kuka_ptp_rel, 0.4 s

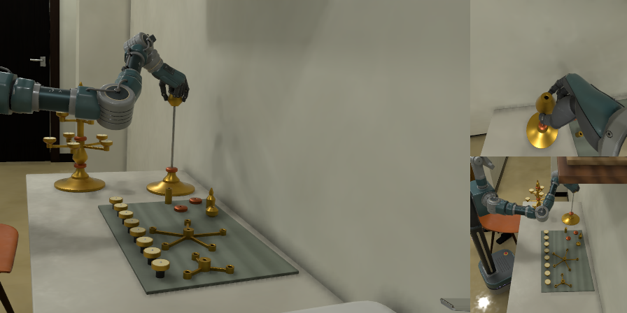R joints 81 44 -53 87 40 -93 94, 698 -269 326, 43 27 -86, 53 -85 0, 28, tips 13 17 124, 15 75 126, 7 45 63, -10 43 56, -22 41 51. Torso joints 631. Base. Camera -601 -1403 495, 81 55 -20, 57 -82 7

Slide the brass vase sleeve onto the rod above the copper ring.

PTP_REL {A1 -1.28, A2 0.34, A3 -0.03, A4 0.55, A5 -0.44, A6 0.81, A7 0.55}
GRIP(12.8)
